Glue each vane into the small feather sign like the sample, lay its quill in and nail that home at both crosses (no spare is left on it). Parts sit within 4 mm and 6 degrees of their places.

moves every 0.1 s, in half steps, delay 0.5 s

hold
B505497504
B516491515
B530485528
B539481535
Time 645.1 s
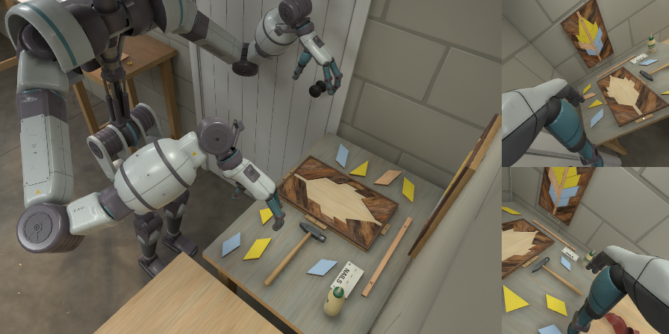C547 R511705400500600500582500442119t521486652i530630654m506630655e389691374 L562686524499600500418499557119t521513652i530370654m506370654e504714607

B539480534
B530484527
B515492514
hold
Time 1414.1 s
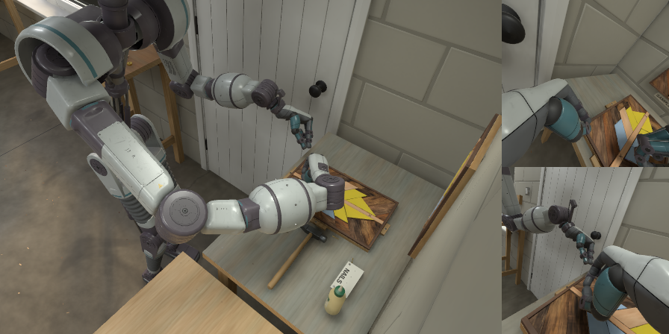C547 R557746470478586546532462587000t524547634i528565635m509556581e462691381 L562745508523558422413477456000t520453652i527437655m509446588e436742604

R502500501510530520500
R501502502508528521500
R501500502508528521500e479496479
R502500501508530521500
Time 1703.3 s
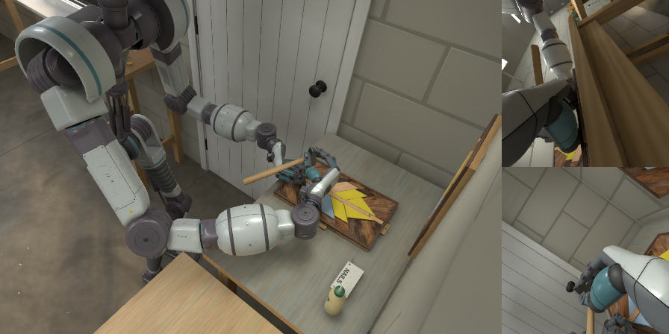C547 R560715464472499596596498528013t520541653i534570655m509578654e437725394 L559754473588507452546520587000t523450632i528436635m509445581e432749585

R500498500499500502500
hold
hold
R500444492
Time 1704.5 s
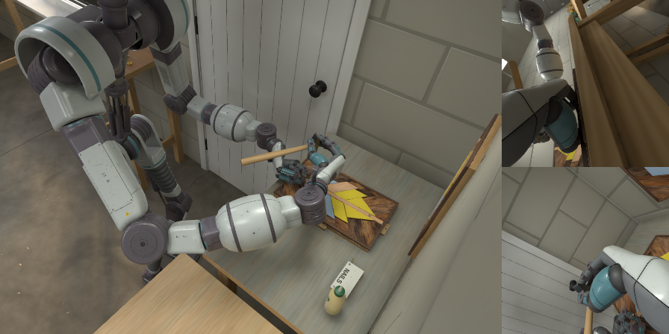C547 R559701462471502596595512529013t523541652i534571655m509578654e439716384 L559754473588507452546520587000t523450632i528436635m509445581e432749585

R494352479e495458435
R498348478e500454437 L502502499500500500500
R497430490t508536485i495486494m499481492
R498498501 Lt501499500
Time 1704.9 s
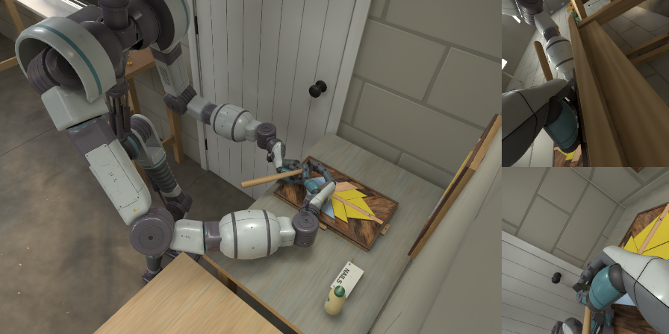C547 R561734467471501596595511529013t527541653i535572655m509577654e439726397 L559754473588507452546520587000t523450632i528436635m509445581e432749585

Lm500500501
hold
Rt511536485i498485493 Lt502498499
hold
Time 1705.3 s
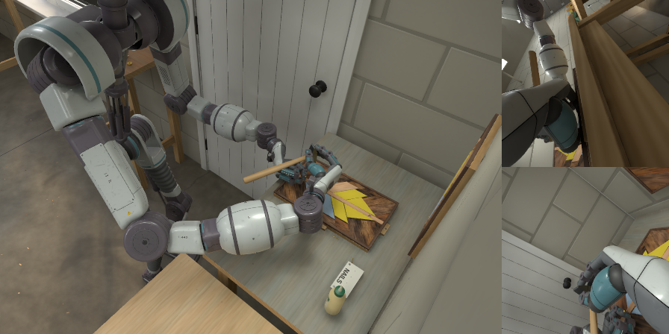C547 R560712463471503596595512529012t519541653i534567654m508580655e438719387 L559754473588507452546520587000t523450632i528436635m509445581e432749585

Lm500500499
Rt512536485
L500500500
hold
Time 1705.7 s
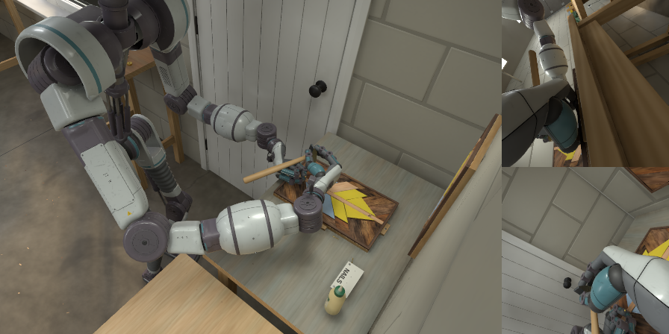C547 R560712464471502596595512529012t518541652i533568654m508580654e438720387 L559754473588508452546520587000t523450633i528436635m509445582e433749585

L500498500
Rt512536484i495484493m499481491 L500496500
L500494500t501499499
L500494500t501499500i500502499m500500502
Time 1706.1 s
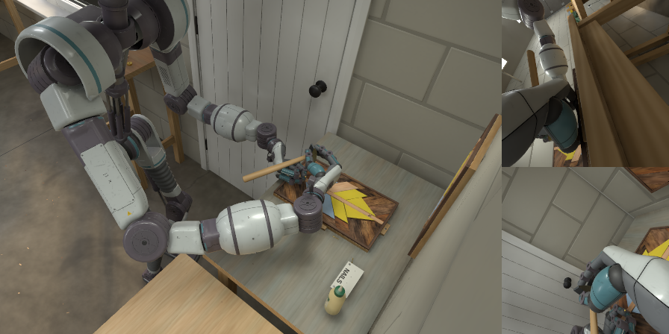C547 R560712464471502596595512529012t520541653i535568654m508579654e438720387 L559754473588508452546520587000t523450633i528436635m509445581e433749585

Lm500500503
Rt513536485 Lt501499500m500500503
Lm500500502
hold
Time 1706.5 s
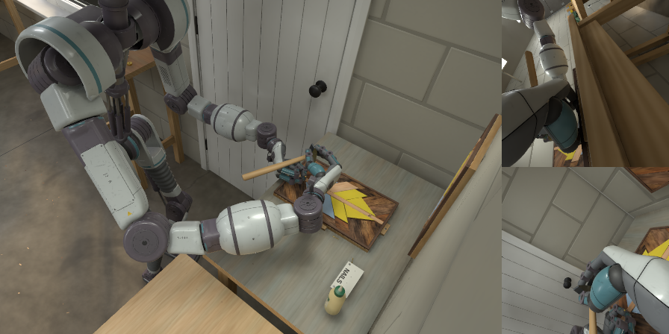C547 R560712463471502596595512529012t520541653i533569654m508579654e438720387 L559753473588507452546520587000t524450632i528436635m509445581e433749585

L500498500m500500501
L500490500
L499482502
L498476509
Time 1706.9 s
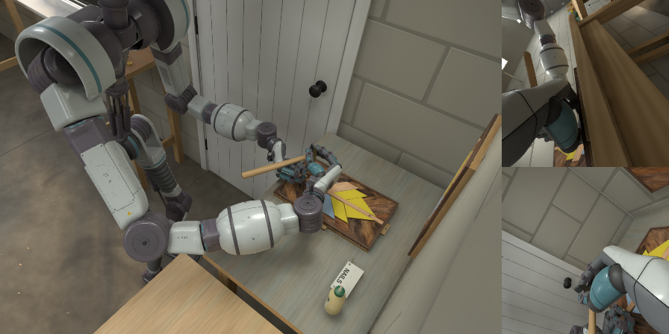C547 R560712463471502596595512529012t523541653i533569654m508578654e438720387 L559753473588507452546520587000t524450633i528436635m509445584e433749586

L496474516
L496474520
L496476522e502490529
Rt507535485m500484493 L500486513
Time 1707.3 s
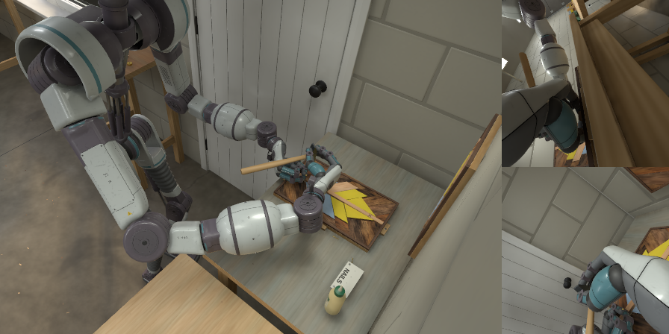C547 R560712463471502596595512529011t525542653i532570654m508577653e438720387 L559751473588507452546520587000t524450633i528436635m509445585e434749587

hold
hold
hold
R498494471
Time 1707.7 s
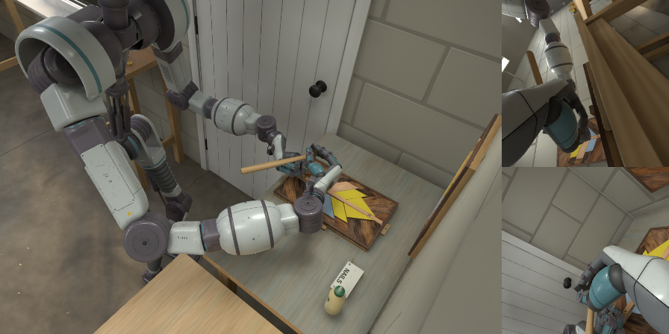C547 R560712464471502596595512529011t526542653i532570655m508577653e438720387 L559745477588507452545520587000t524450633i528436635m509445585e434747592

R498490444499500502500 Lm500500499
R497492426492502502500
R496500424484504503500
R496508430476508503500e478462446
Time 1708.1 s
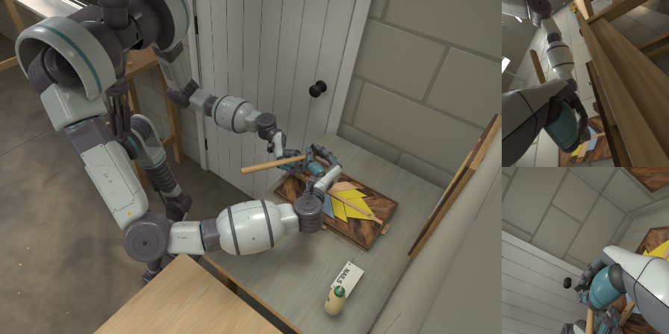C547 R560712463471502596595512529011t526542653i532570654m509577653e438720387 L559745477588507452546520587000t524450633i528436635m509445585e435747593

R496512443470512503500e475458443 Lt501498499m500500499
R493516450466512504500e473458443 Li501503498
R495518449466512504500e476456449
R495520447466512504500e478456452 Lm500500499
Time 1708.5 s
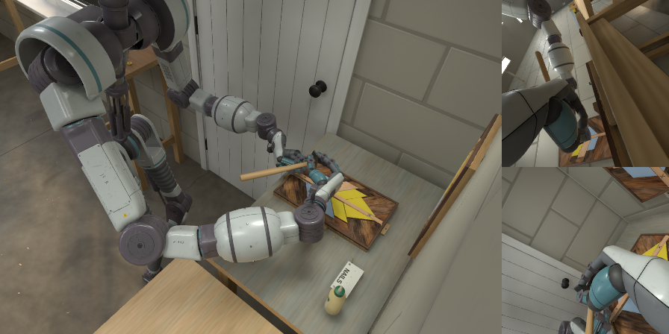C547 R559711450472507596595514526011t526542653i532570654m509577653e436716381 L559745477588507452546520587000t524450633i528436635m509445584e435747593

R497516447466512504500t506535485e478456454 Li500503498
R496522451466512506500e482458460
R495522456466512504500e483460463
R496520459466512504500e486460467 Lm500500499
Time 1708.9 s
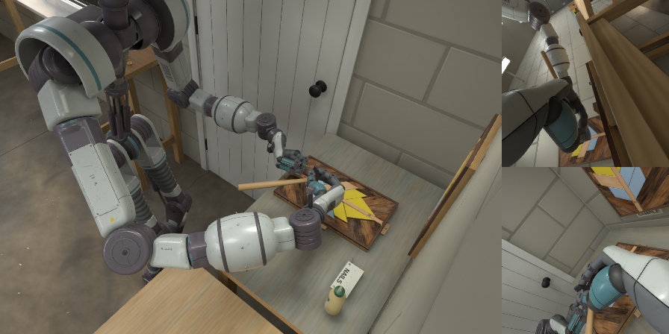C547 R559716438480529594597521514011t526542653i532570654m509577653e431707369 L559745477588507452546520587000t524450633i529436635m509445583e434747593

R495524464466512504500e490462472
R496524472466512504500e493466475
R498516478466512504500e498466480
R497518484466512506500e504470484 Lm500499499
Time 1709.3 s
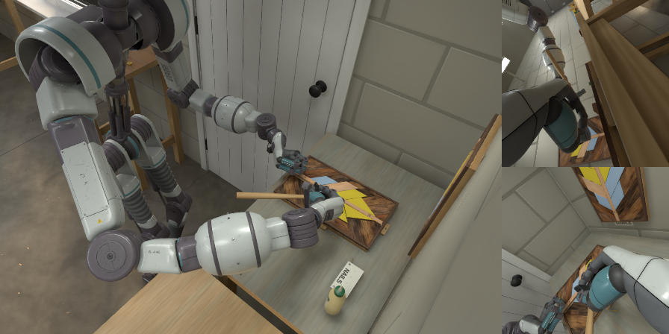C547 R559721427488551585597524499011t525542653i532570654m509577653e426698361 L559745477588507452546520587000t524450633i528436635m509445582e434747593

R498516486466512504500
R498520486464510505500
R498520488466510504500
R499520490466512506500
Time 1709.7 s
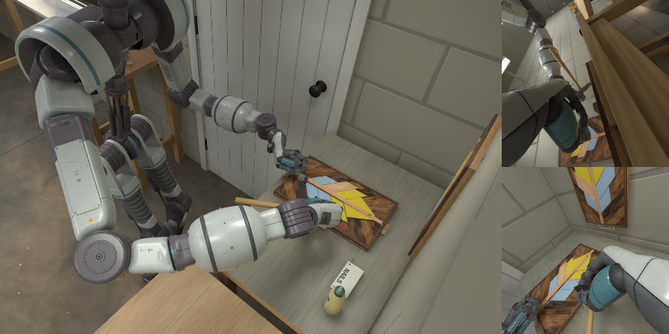C547 R558728419494570571596524484011t526542653i532570654m509577653e425691355 L559745477588507452546520587000t524450633i528436635m509445582e435747593

R498522492466512506500
R500522494466512504500t504536484i498483493
R498524494466512504500
R498524494466512506500
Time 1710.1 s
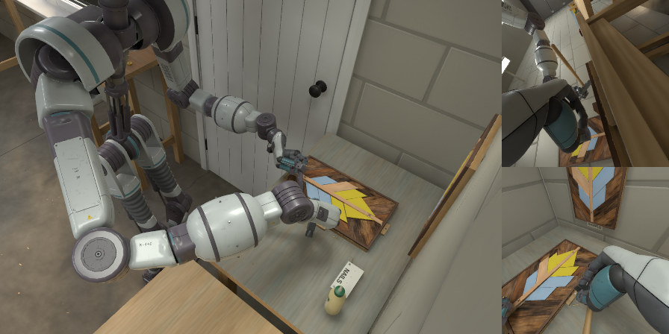C547 R558732415498586551593520470011t526542653i532570654m509576653e426687354 L559745477588507452546520587000t524450633i528436635m509444581e434747593

R499524496466512506500
R499524498464510506500e537498518
R499528498466510506500e540500522
R501534498468512505500e537508525
